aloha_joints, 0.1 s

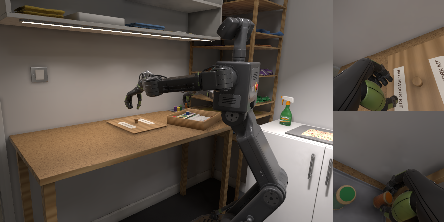R joints 44 39 3 47 9 -53 10, 592 -650 47, 6 -22 -97, 81 -56 17, 23, tips 15 28 124, 24 68 125, 6 65 125, -10 40 60, -21 40 55. L joints 80 17 -79 73 47 -76 62, 640 57 136, 0 0 -100, -100 -8 0, 31, tips 15 -24 124, 21 -70 125, 4 -70 126, -13 -70 122, -27 -72 109. Torso joints 464. Base. Camera -270 1279 453, 47 -85 -22, -87 -49 3
[1.401, 0.298, -1.386, 1.275, 0.812, -1.318, 1.086, 0.32, 0.015, -0.024, 0.124, 0.021, -0.070, 0.125, 0.004, -0.070, 0.126, -0.013, -0.070, 0.122, -0.027, -0.072, 0.109, 0.776, 0.674, 0.044, 0.819, 0.158, -0.920, 0.173, 0.24, 0.015, 0.028, 0.124, 0.024, 0.068, 0.125, 0.006, 0.065, 0.125, -0.010, 0.040, 0.060, -0.021, 0.040, 0.055, 0.464, 0.000, 0.000, 0.000]

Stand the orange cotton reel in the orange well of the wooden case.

[1.401, 0.299, -1.386, 1.276, 0.812, -1.319, 1.086, 0.32, 0.015, -0.024, 0.124, 0.021, -0.070, 0.125, 0.004, -0.070, 0.126, -0.013, -0.070, 0.122, -0.027, -0.073, 0.109, 0.759, 0.690, 0.055, 0.935, 0.166, -1.023, 0.181, 0.09, 0.016, 0.039, 0.121, 0.023, 0.064, 0.124, 0.006, 0.060, 0.124, -0.010, 0.041, 0.057, -0.021, 0.041, 0.054, 0.464, 0.000, 0.000, 0.000]
